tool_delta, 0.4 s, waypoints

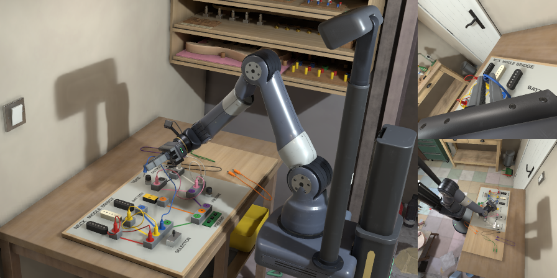R -151 868 1606, -77 35 -54, -41 38 83, 10. Base. Camera 1035, 2 43 90, 100 -5 0

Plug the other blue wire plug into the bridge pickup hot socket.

R500495501509482476490 B500500500
